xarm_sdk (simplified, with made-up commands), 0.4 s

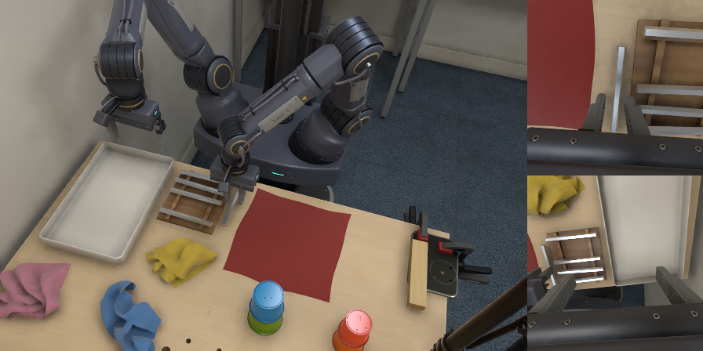R 422 -222 215, 0 0 -100, 0 -100 0, 110. L 367 -8 38, 0 0 -100, -2 -100 0, 26. Base. Camera 1049 234 988, -63 -16 -76, -31 95 6
right.set_servo_cartesian([422.2, -222.0, 215.1, -179.9, 0.1, 0.0])
right.set_gripper_position(850)
left.set_servo_cartesian([367.3, -7.8, 37.8, -179.9, -0.2, -1.0])
left.set_gripper_position(201)
base.move(0.0, 0.0, 0.0)

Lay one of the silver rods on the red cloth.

right.set_servo_cartesian([422.2, -222.0, 215.1, -180.0, 0.0, 0.0])
left.set_servo_cartesian([368.1, -8.2, 27.9, -179.8, -0.2, -1.0])
